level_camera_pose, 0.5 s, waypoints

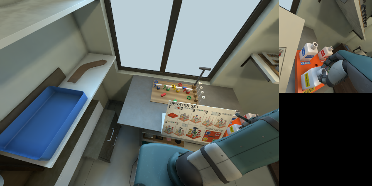R 703 698 252, 4 100 -2, 90 -2 44, 20, tips 16 30 123, 23 64 124, 6 65 124. Base. Camera 855, 0 79 61, 100 0 0
R676674313504600498590498544020t500500500i500500500m500500500 B500500500

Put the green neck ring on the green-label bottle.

R676668313504600498590497544030t499494502i500505501m500504501
